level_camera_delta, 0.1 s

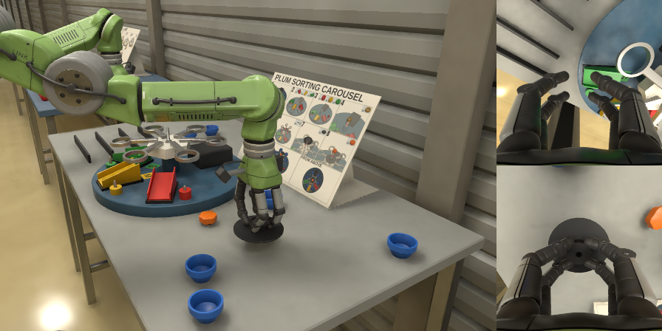R 19 425 719, 0 100 0, -52 0 85, 14, tips 19 -15 145, 18 15 145, -18 15 145, -18 -16 145. L -394 326 1187, 0 100 0, 89 0 -46, 31, tips 19 24 147, 18 -23 146, -18 -24 147, -18 23 147. Base. Camera 489, 0 39 92, 100 0 0

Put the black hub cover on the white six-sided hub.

R491492513500500500487t500509496i500485494m500485494r500516493 L500500500500500500501t500501500i500500500m500500500r500500500 B500500500
